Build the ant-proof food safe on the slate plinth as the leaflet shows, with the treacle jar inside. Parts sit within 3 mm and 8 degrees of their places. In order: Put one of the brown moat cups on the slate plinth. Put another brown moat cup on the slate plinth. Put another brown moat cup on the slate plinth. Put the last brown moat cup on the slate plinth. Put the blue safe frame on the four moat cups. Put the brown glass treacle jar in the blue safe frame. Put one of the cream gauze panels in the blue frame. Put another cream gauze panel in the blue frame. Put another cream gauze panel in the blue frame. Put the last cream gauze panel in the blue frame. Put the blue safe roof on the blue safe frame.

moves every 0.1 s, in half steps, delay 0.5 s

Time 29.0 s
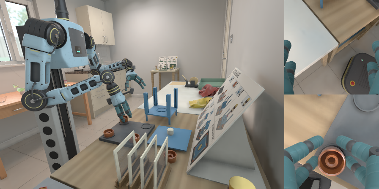C515 R475573424533594503509500400017t519481629i519514628m481528631r481473631e385537401 L484553505527571435411493455112t519566631i519434631m481434631r481566631e400524572

hold
hold
hold
hold
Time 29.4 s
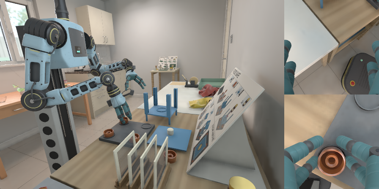C515 R475576424533595503509500400017t519481629i519514628m481528631r481473631e385537401 L484553505527571435411493455112t519566631i519434631m481434631r481566631e400524572

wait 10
Ri500501500r500513497
R498498498t500495501i500506501m500493498r500507498
Rt500487502i500516503m500503500r500497500
R500496498t500483502i500521503m500509500r500491500
R500488500i500517502m500509500r500490500
R498476500
R498456500r500497500
R498438500
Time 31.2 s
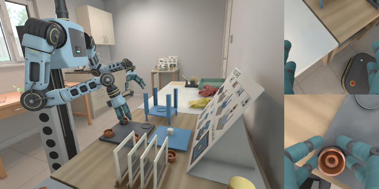C515 R474576424533594503509500400019t519480629i519515628m481528631r481473631e384537401 L484553505527571435411493455112t519566631i519434631m481434631r481566631e400524572

R498422500
R498412500i500501500e536508504
R498410498e544508503
R498416498e546508505
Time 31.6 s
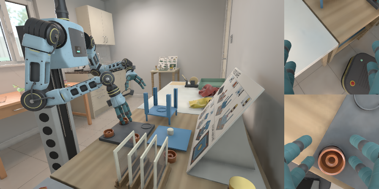C515 R475575424533594503509500400055t519464631i519535631m481536631r481464631e384537401 L484553505527571435411493455112t519566631i519434631m481434631r481566631e400524572

R498432498e541504507
R498452500e532502506
R498472500
hold
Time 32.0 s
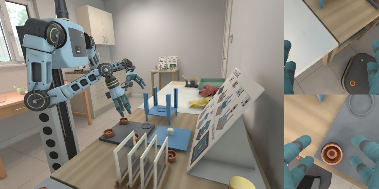C515 R475563424533594503509500400057t519463631i519536631m481537631r481463631e388538402 L484553505527571435411493455112t519566631i519434631m481434631r481566631e400524572

hold
R498498498
hold
hold
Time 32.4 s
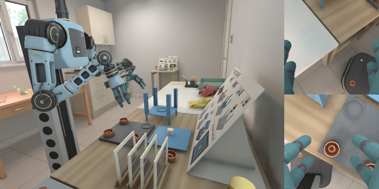C515 R475551424533594503509500400057t519463631i519537631m481537631r481463631e394539403 L484553505527571435411493455112t519566631i519434631m481434631r481566631e400524572

hold
hold
R498500498
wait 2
B499497501
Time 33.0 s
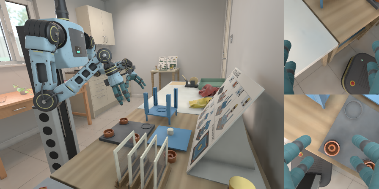C515 R474550424533594503509500400057t519463631i519537631m481537631r481463631e395539403 L484553505527571435411493455112t519566631i519434631m481434631r481566631e399524572

B498488502
B496474504
B494461506
B493451508
B492444509
B491440510
B490439510
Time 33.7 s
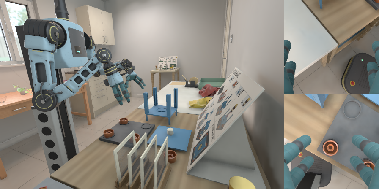C515 R474550422533595503510499400057t519463631i519537631m481537631r481463631e395539401 L483553504527570434411492455112t519566631i519434631m481434631r481566631e399524570

B491441510
B492447509
B493456507
B495467505
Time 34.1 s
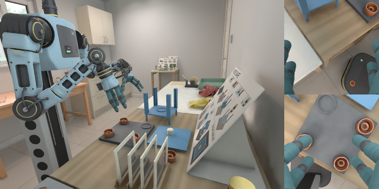C515 R472550400533594504512500401057t519463631i519537631m481537631r481463631e393539381 L479553482529571436412493453112t519566631i519434631m481434631r481566631e394524550

B497479504
hold
hold
hold
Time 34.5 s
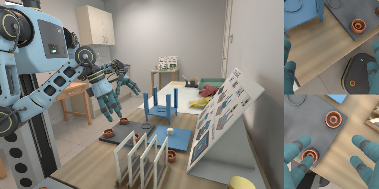C515 R470550378532594505515500401057t519463631i519537631m481537631r481463631e392539356 L475553460531571437414493450112t519566631i519434631m481434631r481566631e387524525

hold
hold
hold
R498506498 L498504498
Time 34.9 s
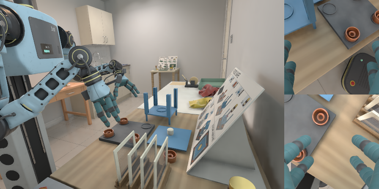C515 R470550372532594506516500401057t519463631i519537631m481537631r481463631e392539346 L473553454532571437414493449112t519566631i519434631m481434631r481566631e385524515

R498518500e500518500 L498520500e500518500
R498536500e500536500 L498538500e500536500
R498552500e498550500 L498552500e500552500
R498558498e498554500 L500556498e500556500
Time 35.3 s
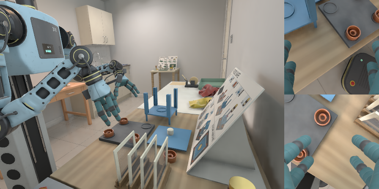C515 R470550372532594505516500401057t519463631i519537631m481537631r481463631e392539346 L474553455531571437414493449112t519566631i519434631m481434631r481566631e385524515

R498554498e500556500 L498552498e500556500
R498538498e506548502 L498538498e502546502
Le502528502
hold
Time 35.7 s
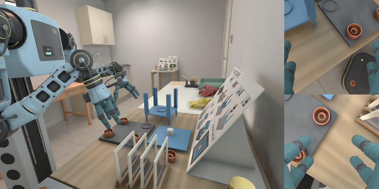C515 R469554372532594505516500401057t519463631i519537631m481537631r481463631e391541346 L473557455531571437414493449112t519566631i519434631m481434631r481566631e385527515

hold
hold
R504488498500498500500t500501500i500499500m500499500r500501500
R512472497498492502500e541498487
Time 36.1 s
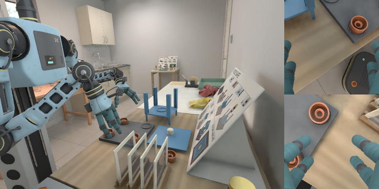C515 R469562372532594505516500401057t519463631i519537631m481537631r481463631e391550346 L473565454531571437414493449112t519566631i519434631m481434631r481566631e385535515

R532456492496482504500e601478411
R551446483495472508500e642448363
R566446472493466512500e653426360
R578450465491460515500e640416395
R582456465491458517500e619416424
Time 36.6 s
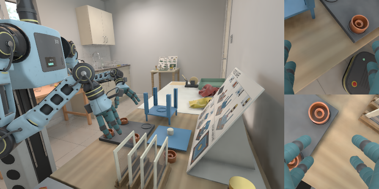C515 R470562372532594505516500401057t519463631i519537631m481537631r481463631e392552346 L473565454532571437414493449112t519566631i519434631m481434631r481566631e385537515

R584464467491456515500e603414443
R584474469491456515500e589414454
R586484468491456515500e580414465
R586496468491456515500e573416475
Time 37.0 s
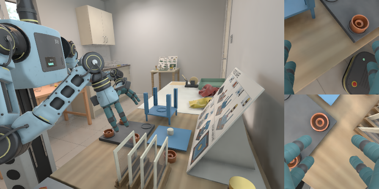C515 R477554371528596506529498404056t519464631i519536631m481537631r481464631e411546330 L474566454532571437414493449112t519566631i519434631m481434631r481566631e385537515

R586506468493456514500e565422486
R584524469493456512500e558434500
R582542469493456512500e551452519
R574570473493460510500
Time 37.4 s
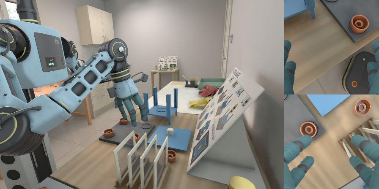C515 R490549366518598506552496415056t519464631i519536631m481537631r481464631e429532320 L473565454532571437414493449112t519566631i519434631m481434631r481566631e385537515

R565592478493466508500
R545606485494474504500
R527608490494482502500
R512590495
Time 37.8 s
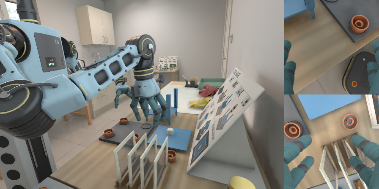C515 R504550361507600504572498430056t519464631i519536631m481537631r481464631e441519317 L474566454532571437414493449112t519566631i519434631m481434631r481566631e385537515

R504568498498496498500
R500542500
hold
hold
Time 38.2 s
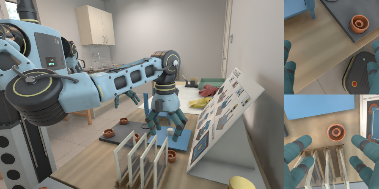C515 R516562357500600501584501446056t519464631i519536631m481537631r481464631e447517323 L474566454532571437414493449112t519566631i519434631m481434631r481566631e385537515

hold
hold
hold
hold
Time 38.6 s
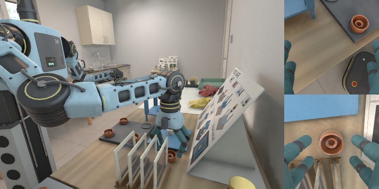C515 R518575356499600500586500449056t519464631i519536631m481537631r481464631e447519326 L473566454532571437414493449112t519566631i519434631m481434631r481566631e385537515

hold
R496498502
hold
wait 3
R498516498t500512500i500488500m500488500r500512500
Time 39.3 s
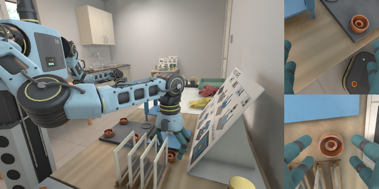C515 R518576356500600500586500449056t519464631i519536631m481537631r481464631e447520326 L474566454531571437414493449112t519566631i519434631m481434631r481566631e385537515

R498530496
R498534496t500512500i500488500m500488500r500512500
R498524498t500502500i500497500m500497500r500503500
Rt500505498i500492498m500492498r500508498
R498504500t500501500i500499500m500498500r500502500
